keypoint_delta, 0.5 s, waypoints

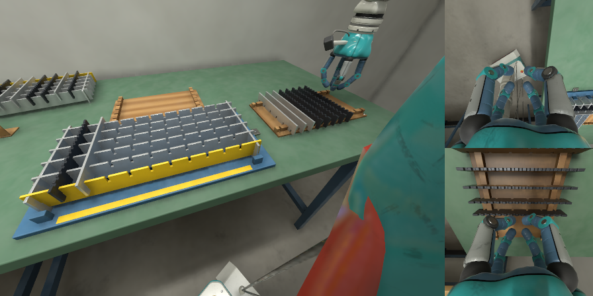R 330 191 469, -3 100 -2, 44 3 90, 18, tips 0 -16 123, 16 0 123, 0 16 123, -16 0 123. L -479 104 -123, 0 100 0, -85 0 53, 27, tips 0 20 123, 20 0 123, 0 -20 123, -20 0 123. Base. Head -44 44. Camera 268, 0 69 72, 100 0 0

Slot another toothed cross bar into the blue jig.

R498538501t500500500i500500500m500500500r499500500 L500500500496500503504500498t500500500i500500500m500501500r500500501 B500500500
